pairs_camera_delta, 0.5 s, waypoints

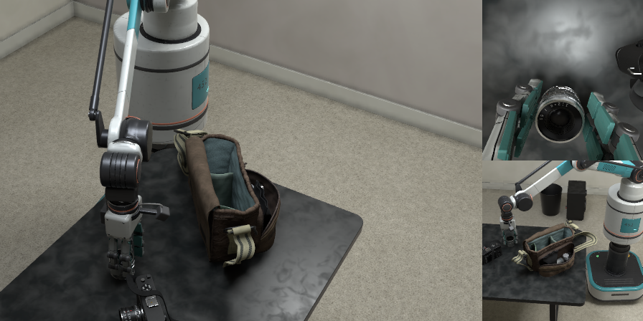R -252 216 1569, -5 78 62, -25 59 -77, 56. Camera 1204, 5 -78 -62

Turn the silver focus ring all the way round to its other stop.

position x=-1 y=+7 z=+3 rotation rx=-0.4 ry=+6.8 rz=+5.7 grip=-16
